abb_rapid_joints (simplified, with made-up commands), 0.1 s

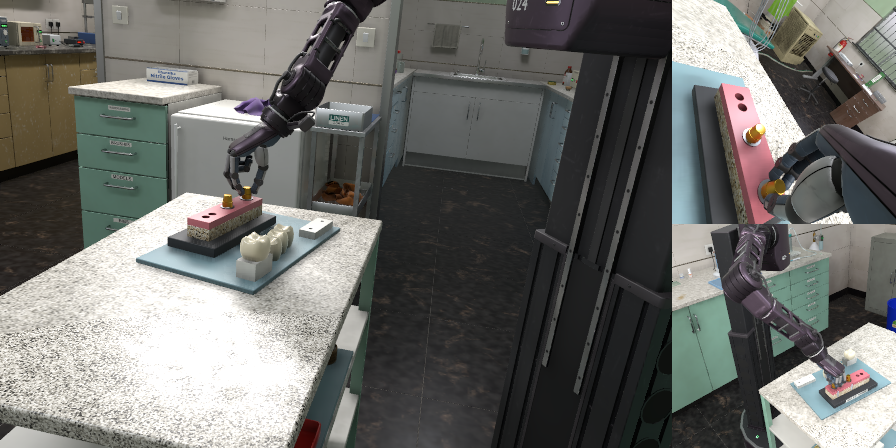R joints 70 75 -123 103 4 -27 97, 397 -363 79, -2 0 -100, 100 -5 -2, 11, tips 13 27 104, 20 50 106, 6 50 106, -8 34 55, -18 33 50. Torso joints 862. Base. Camera 576 609 360, -32 -89 -32, -95 31 8
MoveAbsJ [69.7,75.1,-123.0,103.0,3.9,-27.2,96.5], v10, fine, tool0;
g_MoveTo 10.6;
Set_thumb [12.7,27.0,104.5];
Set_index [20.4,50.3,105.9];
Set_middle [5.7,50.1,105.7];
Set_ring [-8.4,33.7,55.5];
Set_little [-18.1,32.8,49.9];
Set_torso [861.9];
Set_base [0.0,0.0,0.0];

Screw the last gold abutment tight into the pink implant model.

MoveAbsJ [70.1,75.3,-123.5,101.9,3.3,-23.7,94.2], v50, fine, tool0;
g_MoveTo 0.0;
Set_thumb [13.7,33.0,102.5];
Set_index [19.4,46.3,103.9];
Set_middle [4.7,47.1,103.7];
Set_ring [-8.4,33.7,54.5];
Set_little [-17.9,32.9,49.9];
Set_base [-0.1,-0.1,0.0];
